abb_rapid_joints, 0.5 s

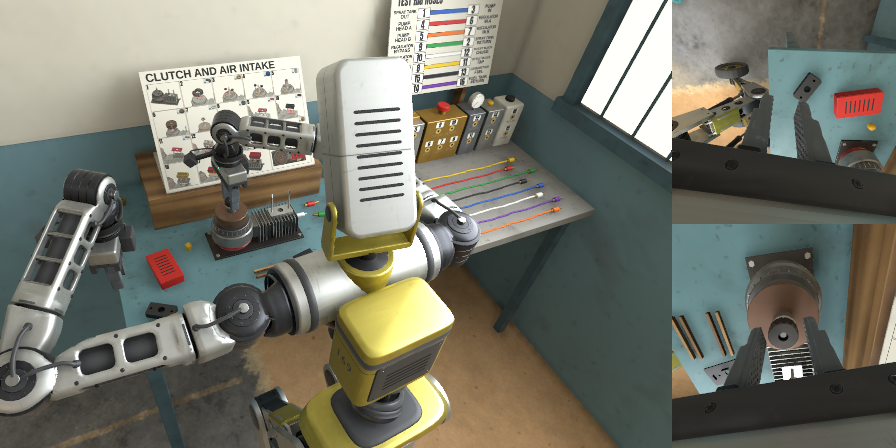R joints 96 -8 -87 55 -86 95 151, 488 84 910, 0 0 -100, 100 4 0, 40. L joints 113 90 -85 124 -73 114 -67, 286 375 977, 0 0 -100, 97 -26 -1, 23. Torso joints 304. Base. Camera -381 362 1696, 60 -42 -68, -49 -87 10
T_ROB_R: MoveAbsJ [96.4,-7.5,-87.2,55.2,-85.8,95.0,151.0], vmax, fine, tool0;
T_ROB_R: g_MoveTo 39.5;
T_ROB_L: MoveAbsJ [113.1,90.0,-84.6,124.3,-72.9,113.5,-67.1], vmax, fine, tool0;
T_ROB_L: g_MoveTo 23.0;
Set_torso [303.8];
Set_base [0.0,0.0,0.0];

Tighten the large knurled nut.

T_ROB_R: MoveAbsJ [96.2,-7.8,-86.6,54.8,-86.2,95.5,103.1], vmax, fine, tool0;
T_ROB_R: g_MoveTo 34.4;
Set_base [0.1,0.0,0.0];
